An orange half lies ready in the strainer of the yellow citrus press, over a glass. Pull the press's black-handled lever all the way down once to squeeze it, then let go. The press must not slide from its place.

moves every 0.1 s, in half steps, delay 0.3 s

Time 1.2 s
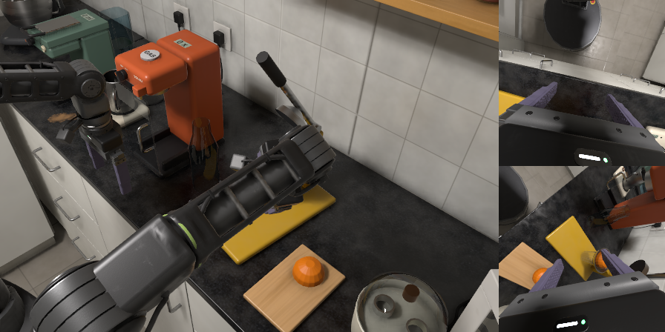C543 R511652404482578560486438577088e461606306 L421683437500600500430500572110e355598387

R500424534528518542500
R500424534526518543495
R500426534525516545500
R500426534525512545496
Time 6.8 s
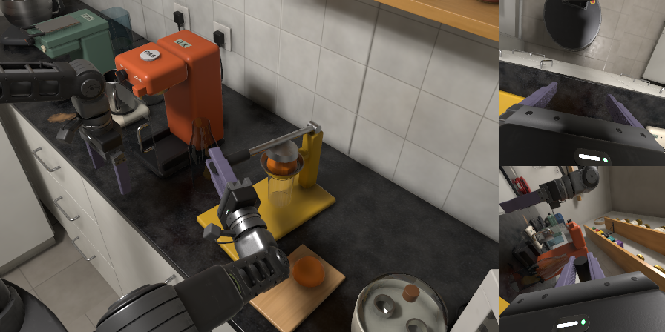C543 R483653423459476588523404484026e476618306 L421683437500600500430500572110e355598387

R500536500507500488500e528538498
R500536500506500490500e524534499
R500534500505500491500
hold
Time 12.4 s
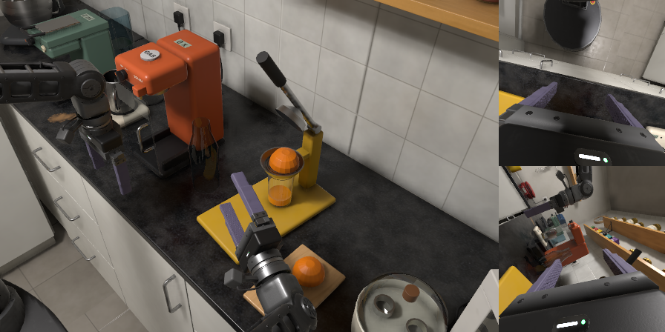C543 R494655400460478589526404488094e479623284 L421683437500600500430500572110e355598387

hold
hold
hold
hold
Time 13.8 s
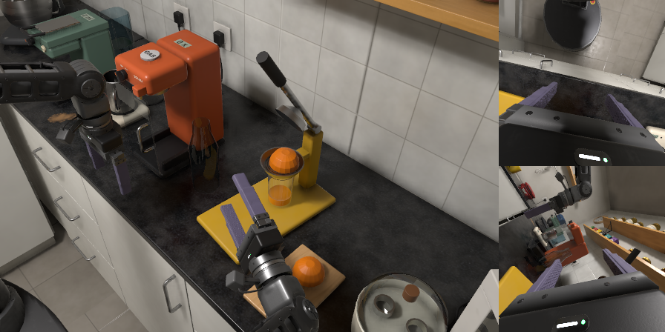C543 R494655400460477589526404488094e479623283 L421683437500600500430500572110e355598387

done
